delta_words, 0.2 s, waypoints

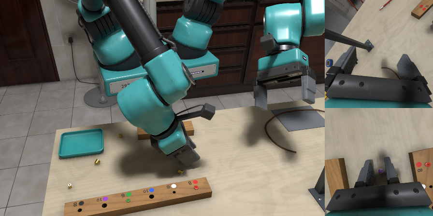R 59 485 491, 54 84 8, 14 0 -99, 28. L 260 354 517, -9 64 -77, -67 54 52, 94. Camera 514, 0 58 81, 100 1 0

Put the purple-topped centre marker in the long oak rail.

R right 1 down 2 cw 1 L right 0
